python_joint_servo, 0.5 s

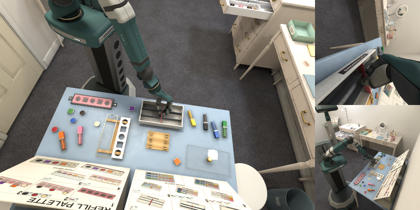R joints -77 56 95 -16 -54, 228 622 834, 54 18 -82, -45 89 -10, 0, tips 15 38 125, 21 54 125, 4 51 125. Torso joints 679. Base. Camera 597 701 1599, -46 -14 -88, -43 90 9
arm.servo_j([-1.336, 0.983, 1.663, -0.275, -0.941])
arm.gripper.move(0.000)
arm.move_thumb(0.015, 0.038, 0.125)
arm.move_index(0.021, 0.054, 0.125)
arm.move_middle(0.004, 0.051, 0.125)
torso.move(0.679)
base.move(0.000, 0.000, 0.000)

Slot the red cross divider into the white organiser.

arm.servo_j([-1.336, 0.987, 1.663, -0.284, -0.940])
arm.gripper.move(0.015)
arm.move_thumb(0.015, 0.032, 0.124)
arm.move_index(0.021, 0.064, 0.125)
arm.move_middle(0.004, 0.060, 0.125)
